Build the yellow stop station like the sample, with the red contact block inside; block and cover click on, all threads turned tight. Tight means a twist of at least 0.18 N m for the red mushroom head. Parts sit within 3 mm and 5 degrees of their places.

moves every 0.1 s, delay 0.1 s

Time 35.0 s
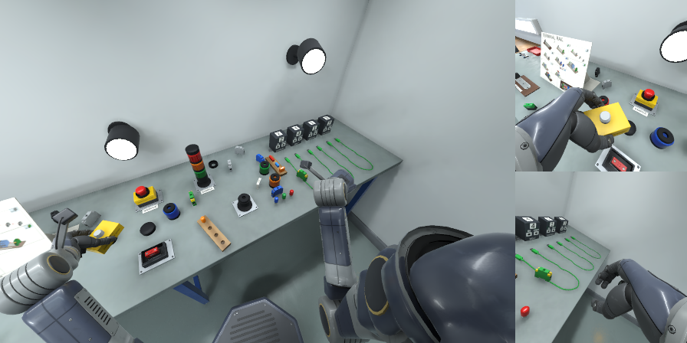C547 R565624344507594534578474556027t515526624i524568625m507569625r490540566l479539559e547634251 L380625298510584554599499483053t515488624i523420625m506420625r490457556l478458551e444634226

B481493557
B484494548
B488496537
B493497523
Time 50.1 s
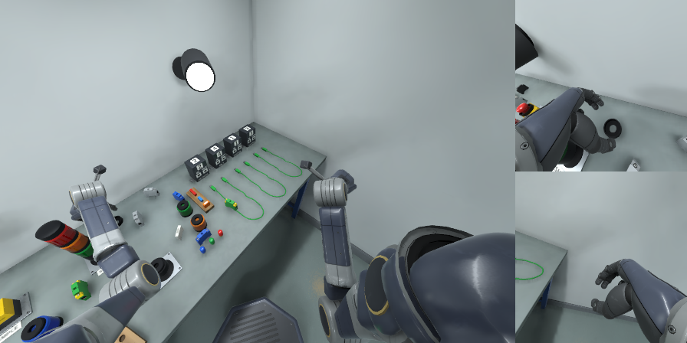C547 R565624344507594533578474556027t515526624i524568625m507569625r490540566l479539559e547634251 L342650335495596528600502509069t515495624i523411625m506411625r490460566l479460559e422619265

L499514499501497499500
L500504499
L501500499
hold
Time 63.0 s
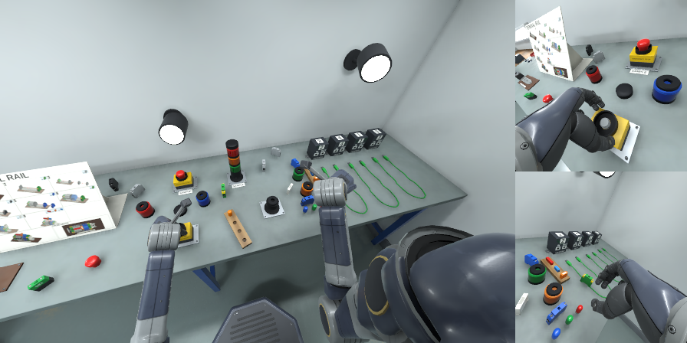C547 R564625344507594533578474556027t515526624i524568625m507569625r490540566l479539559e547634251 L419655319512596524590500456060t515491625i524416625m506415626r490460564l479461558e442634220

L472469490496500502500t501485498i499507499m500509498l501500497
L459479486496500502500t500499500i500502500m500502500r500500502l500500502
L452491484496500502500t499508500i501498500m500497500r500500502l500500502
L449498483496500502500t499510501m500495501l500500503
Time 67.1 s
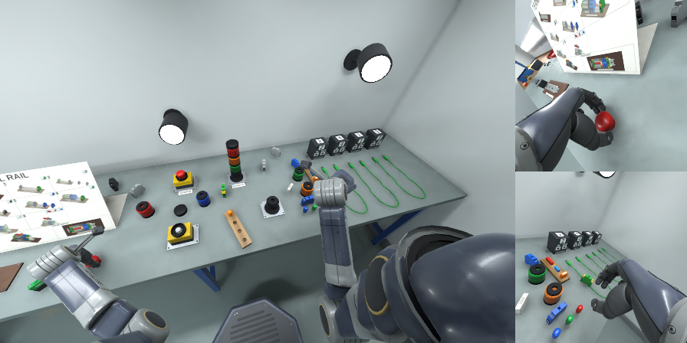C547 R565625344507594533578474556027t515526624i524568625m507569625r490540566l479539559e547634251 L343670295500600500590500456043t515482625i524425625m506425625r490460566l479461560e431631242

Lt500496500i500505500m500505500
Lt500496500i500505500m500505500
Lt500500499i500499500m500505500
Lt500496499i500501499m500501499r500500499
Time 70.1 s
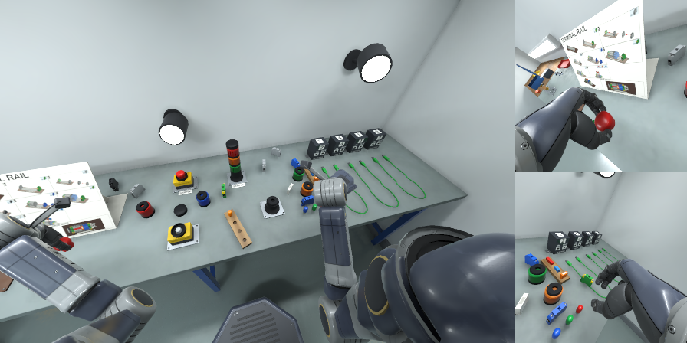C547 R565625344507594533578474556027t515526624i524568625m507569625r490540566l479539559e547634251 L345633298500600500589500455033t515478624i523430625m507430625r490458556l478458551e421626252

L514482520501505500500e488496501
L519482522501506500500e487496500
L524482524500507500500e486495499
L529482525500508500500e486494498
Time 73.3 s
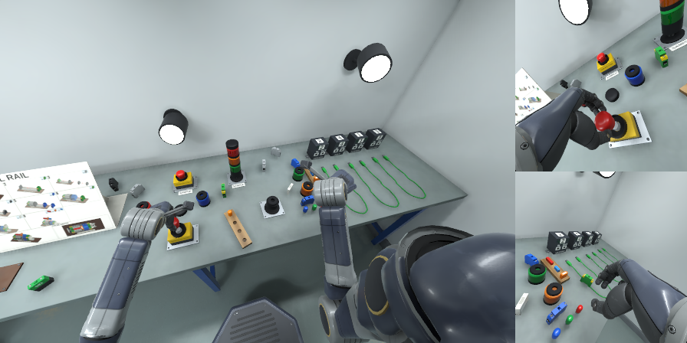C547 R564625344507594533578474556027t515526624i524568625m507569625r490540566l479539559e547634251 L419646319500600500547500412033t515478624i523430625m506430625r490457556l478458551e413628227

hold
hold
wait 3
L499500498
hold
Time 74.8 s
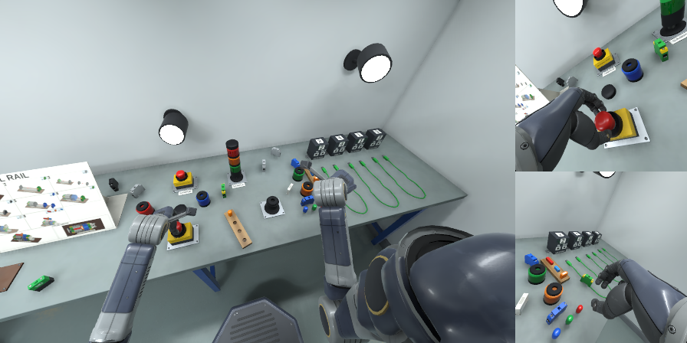C547 R564625344507594533578474556027t515526624i524568625m507569625r490540566l479539559e547634251 L419653319500600500547500412033t514478624i523430625m506430625r490457556l478458551e418630224

L500501499
hold
hold
L500501499500506499500t502480495i499511497m500509497
L500501499500512499500t502479495
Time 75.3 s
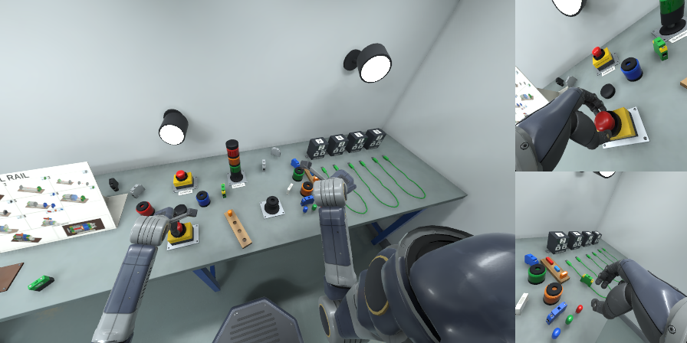C547 R564625344507594533578474556027t515526624i524568625m507569625r490540566l479539559e547634251 L419654320500600500547500412033t514478624i523430625m506430625r490457556l478458551e419630223

L500501499500521500500t502477494i499513497m500511497e483494493
L500501499500531500500
L500501499500541500500
L500502498499549500500
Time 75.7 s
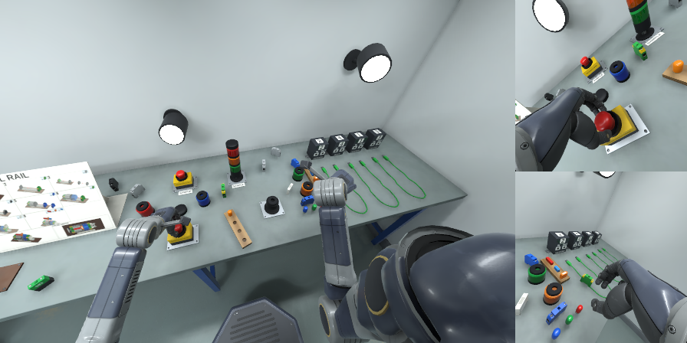C547 R564625344507594533578474556027t515526624i524568625m507569625r490540566l479539559e547634251 L419654320500600500518500402032t514478624i524431625m506431625r490457556l478458551e412627220

L500502498499553500500
L500502498500553499500
L499502499500552499500
L499501499500553500500t502479495i498511497m500509497
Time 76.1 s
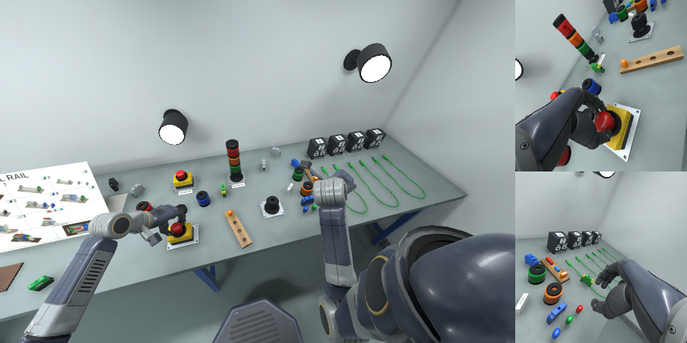C547 R564625344507594534578474556027t515526624i524568625m507569625r490540566l479539559e547634251 L419654319500600500446499416032t515478624i524431625m506431625r490457556l478458551e391614224

L500501499500553500500
L500501499500553499500
L499501499500553499500
L499501499500554500500t501478494i498512497m501510497e502474554
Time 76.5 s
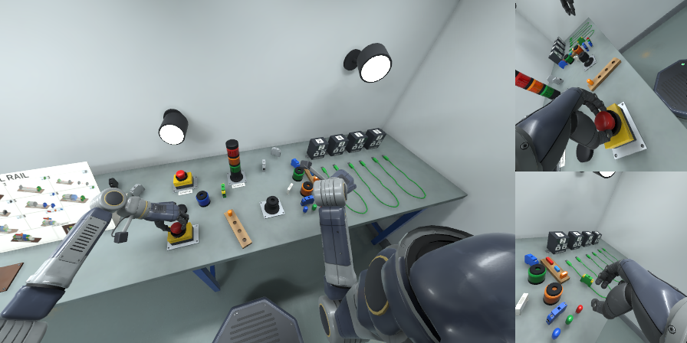C547 R564625344507594533578474556027t515526624i524568625m507569625r490540566l479539559e547634251 L419654319500600500402500478032t515478624i524431625m505431625r490457556l478458551e384604242

L500501499500554500500
L500501500500553500500
L500500500500553500500e519478545
L500500499500553500500
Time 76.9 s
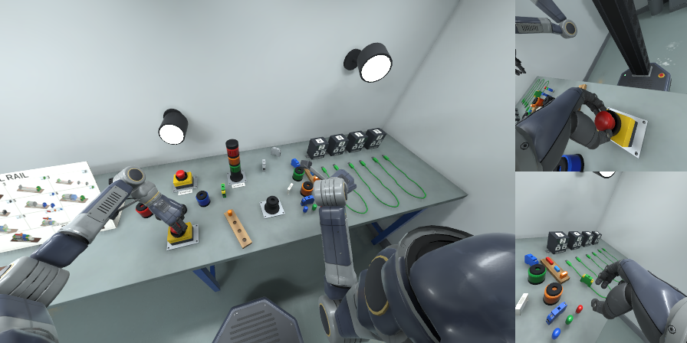C547 R564624344507594533578474556027t515526624i524568625m507569625r490540566l479539559e547634251 L419654319500600500416500554032t515478624i524430625m506431625r490457556l478458551e387594263

L500500500500553500500
L500500500500551501500e517480528
L500500500500543501500e511478521
L500500500500531500500
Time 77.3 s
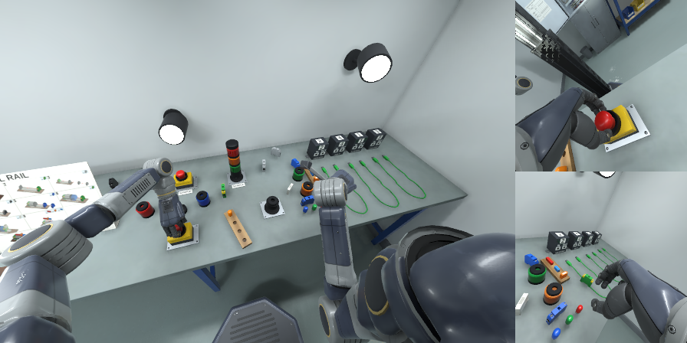C547 R564625344507594533578474556027t515526624i524568625m507569625r490540566l479539559e547634251 L419654319500600500478500597032t515478624i524430625m506431625r490457556l478458551e395586277

L500500500500517500500t500479495
hold
hold
hold
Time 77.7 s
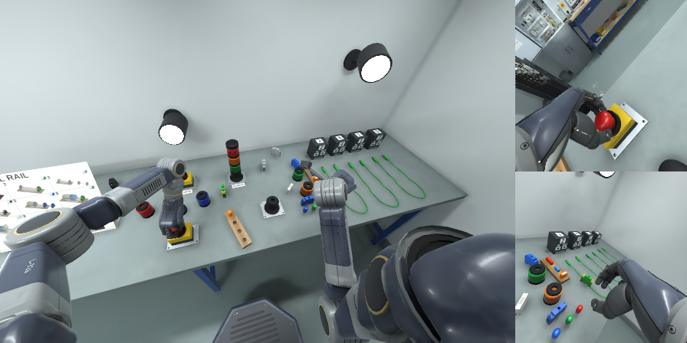C547 R564625344507594533578474556027t515526624i524568625m507569625r490540566l479539559e547634251 L419654319500600500507500600032t515478624i524430625m506431625r490457556l478458551e397582280

Lt500490498i499506499m500505499
Lt501500500i500500501m500501500
L500500499500499500500t500501500i500498500m500499500
L500500499500496500500t500503500i500498500m500497500
L500500499500487500500t500503500i500497500m500496500
L501499499501477500500t500504500i500496500m500495500r500501502l500501502e495503494
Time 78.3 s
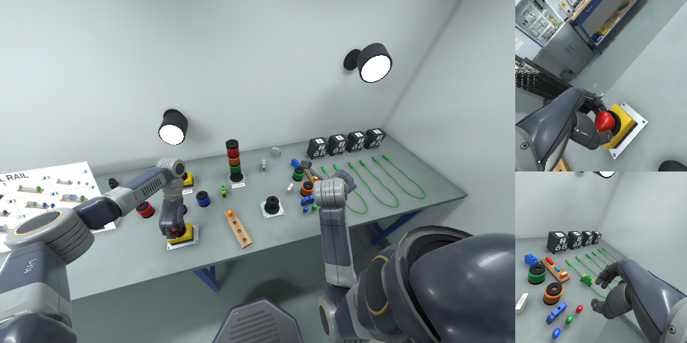C547 R564625344507594533578474556027t515526624i524568625m507569625r490540566l479539559e547634251 L419654319500600499504501600037t515480624i524428626m506428626r490457556l478458551e396583280

L501499498501465500500t500502500r500503503l500501504
L500499498500455500500r500502506l500501503
L500500499500451499500r500501504l501501505e482512475
L500500499500451499500
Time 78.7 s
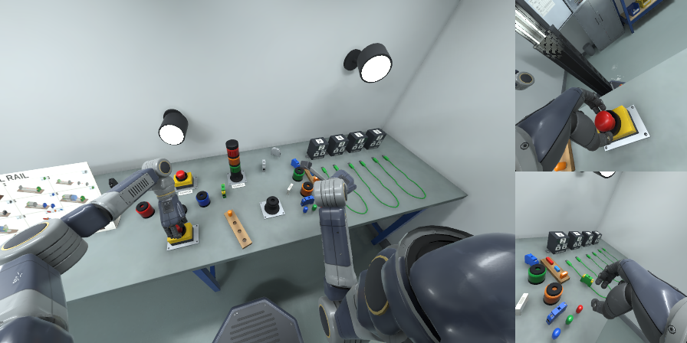C547 R564625343507594533578474556027t515526624i524568625m507569625r490540566l479539559e547634250 L419654319500600500456500590044t515483624i524424626m506424626r490459559l478460554e392586274

L500499499500451500500r500500502l501501504
L500499498500451500500r500500502e483518458
L500499498500451500500r500500502
L501499499500451500500r500500502l500500501e489517452
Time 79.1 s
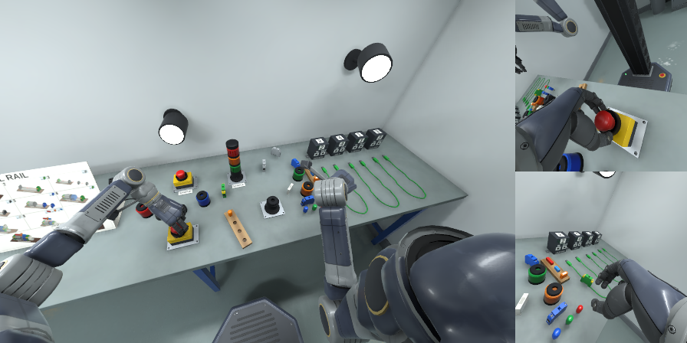C547 R565624343507594533578474557027t515526624i524568625m507569625r490540566l479539559e547634251 L419654319500600500407500536044t515483624i524424626m506424626r490460563l479461559e384593258

L501499499500451500500r500500502
L501499499500451500500r500500502
L501500499500451500500e503517455
L501500499500450500500
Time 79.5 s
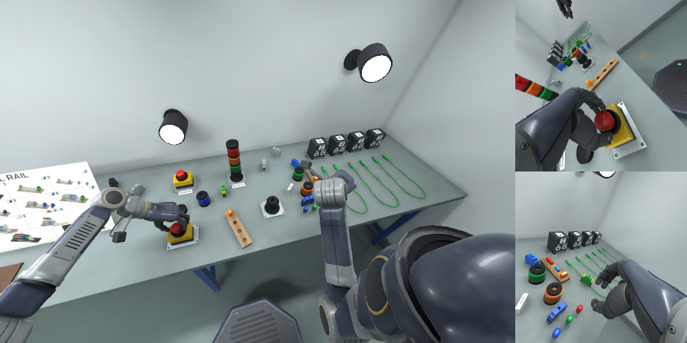C547 R565624344507594533578474556027t515526624i524568625m507569625r490540566l479539559e547634251 L419654319500600500407500463044t515483624i524424626m506424626r490460565l479461559e381601237

L501500499500450500500
L502499499500451500500
L502499499500451500500
L501499500500451500500
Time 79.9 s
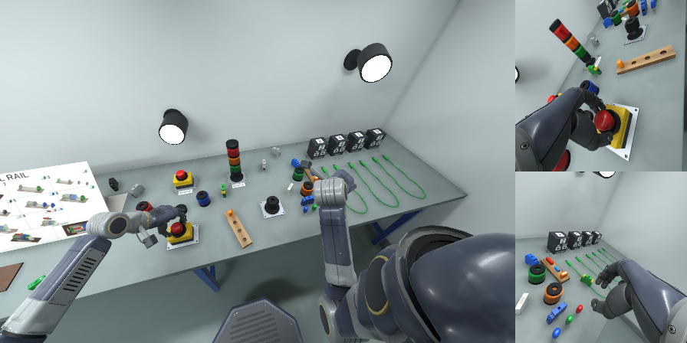C547 R565624344507594533578474556027t515526624i524568625m507569625r490540566l479539559e547634251 L419654319500600500456500410044t515483624i524424626m506424626r490460566l479461560e386609222

L500499500500450500500
L499500500499450501500
L499501499499450501500
L500501498499451501500e534517528
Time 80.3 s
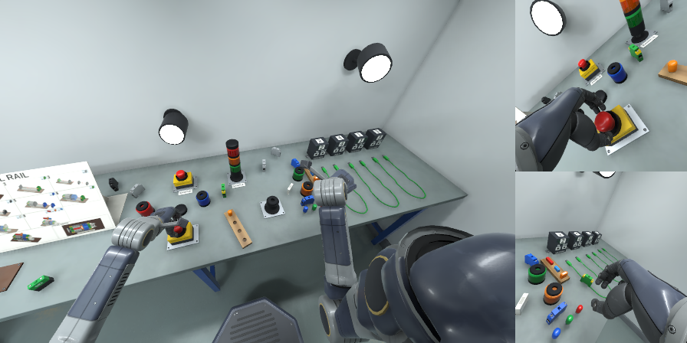C547 R564624344507594533578474556027t515526624i524568625m507569625r490540566l479539559e547634251 L419653320501600501528500404044t515483624i524424626m506424626r490460566l479461560e404623221

L500502497498459501500
L500502498499470501500
L500501498499484500500
L500500498499495500500
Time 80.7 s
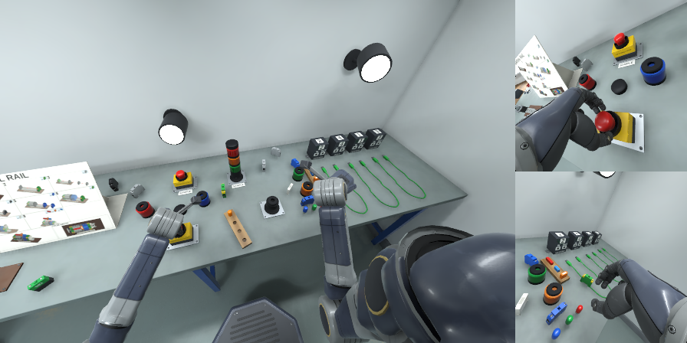C547 R564625344507594533578474556027t515526624i524568625m507569625r490540566l479539559e547634251 L419654319500600501578500437044t515483624i524424626m506424626r490460566l479461560e414628232

hold
hold
hold
hold
L501501499
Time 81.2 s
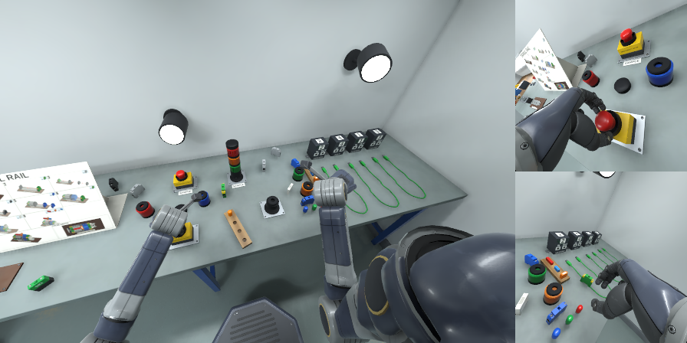C547 R564624344507594533578474556027t515526624i524568625m507569625r490540566l479539559e547634251 L419654319500600500581500441044t515483624i524424626m506424626r490460566l479461560e414628233

hold
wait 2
Lt500495500i500506500m500506500
hold
Lt500495500i500506500m500506500
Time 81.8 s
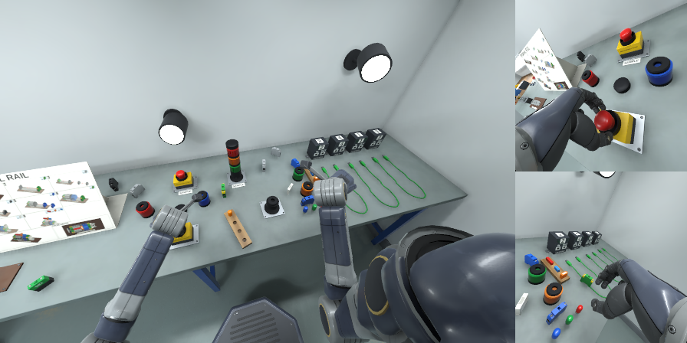C547 R564624344507594533578474556027t515526624i524568625m507569625r490540566l479539559e547634251 L419654319500600500581500441043t515482624i524425626m506424626r490460566l479461560e414628233

Lt500496500i500501500m500501500
L500500499500502500500t500496499i499504499m500503499
L501500499500505500500t501487497i499508498m500507497r500500498l500500498
L501499499500513500500t502479494i499512497m499511496r500500497l501500497e497500489
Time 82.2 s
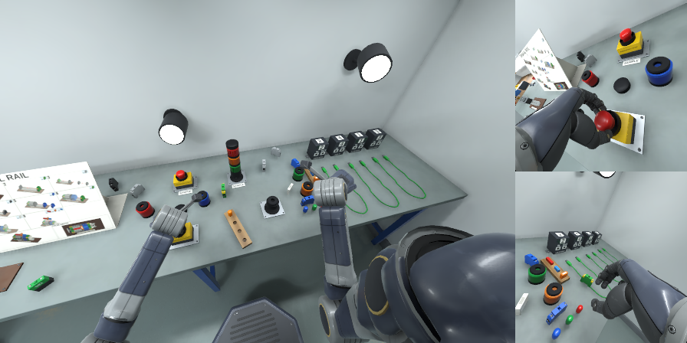C547 R564624344507594533578474556027t515526624i524568625m507569625r490540566l479539559e547634251 L419654319500600500580500440036t515479625i524429626m506428626r490460566l479461560e414628233

L500499499500524500500t502478494i499512497m499511496
L500499499500538500500t502478494i499513497m500512496r500500497l501499497e486495473
L500499499500548500500r500500497
L501499499501552499500t501478494l500500498e456475479
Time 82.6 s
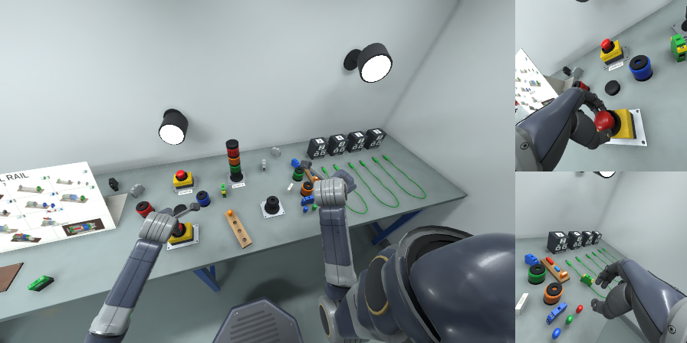C547 R564625344507594533578474556027t515526624i524568625m507569625r490540566l479539559e547634251 L419654319500600499554499416033t515477624i524430625m506430625r490460563l479461556e411627225

L501500499500552499500i498512497r500500497l500500498
L501500499500551500500
L501500499500550500500t502478494r500499497l500499498
L501500498500549499500
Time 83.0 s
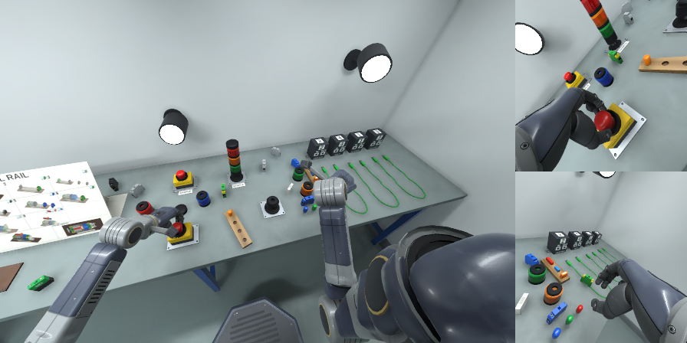C547 R565624344507594533578474556027t515526624i524568625m507569625r490540566l479539559e547634251 L419654319500600499480499402033t515477624i524430625m507430625r490460559l479460554e391614220

L500500499500549499500
L500499499500551499500r499499498l500499498
L501499499500553500500
L501499499500554500500
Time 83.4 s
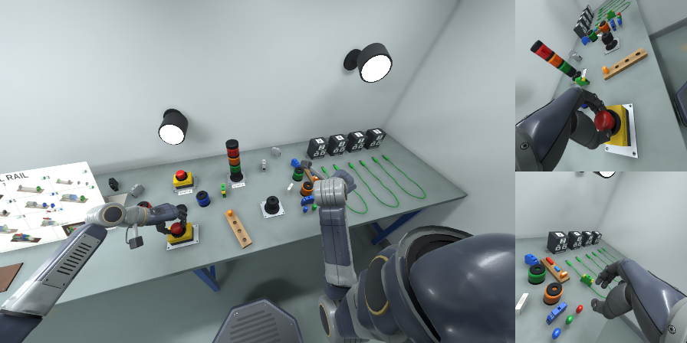C547 R564624344507594533578474556027t515526624i524568625m507569625r490540566l479539559e547634251 L419654319500600500419500442033t515477624i524430625m507429625r490459557l479459552e380601231

L501499499500555499500
L501499499500555500500e509479557
L501499499500555500500
L501499499500555500500
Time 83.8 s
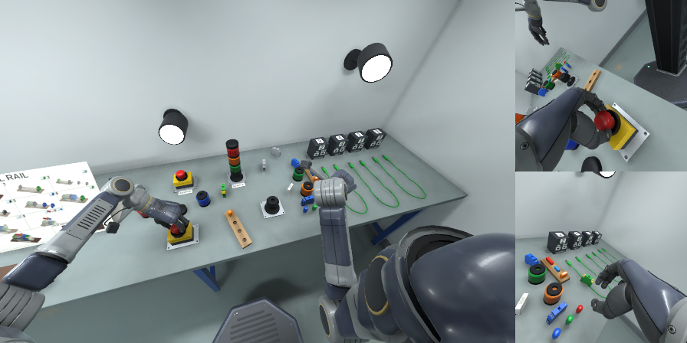C547 R565624344507594533578474556027t515526624i524568625m507569625r490540566l479539559e547634251 L419654319500600500402500519033t515477624i524430625m507429625r490458556l478458551e382594253

L501499499500554500500e522480546
L501499499500554500500
L501498499500554500500
L501498498500548500500e518487524
